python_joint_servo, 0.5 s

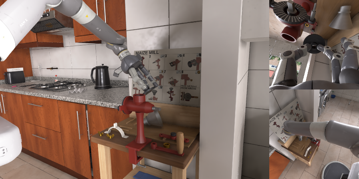R joints -10 37 -2 81 -62 80 -23, 707 -74 240, 9 -59 -80, 91 37 -18, 20, tips 0 -23 175, 30 95 176, 0 20 177, -30 94 176. Torso joints 796. Base. Camera 10 -628 389, 73 66 -18, 66 -75 -4
arm.servo_j([-0.169, 0.641, -0.038, 1.413, -1.076, 1.396, -0.408])
arm.gripper.move(0.020)
arm.move_thumb(0.000, -0.023, 0.175)
arm.move_index(0.030, 0.095, 0.176)
arm.move_middle(0.000, 0.020, 0.177)
arm.move_ring(-0.030, 0.094, 0.176)
torso.move(0.796)
base.move(0.000, 0.000, 0.000)

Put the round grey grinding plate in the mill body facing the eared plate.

arm.servo_j([-0.372, 0.652, -0.130, 1.459, -1.207, 1.501, 0.041])
arm.gripper.move(0.005)
arm.move_thumb(0.000, 0.006, 0.161)
arm.move_middle(0.000, -0.022, 0.153)
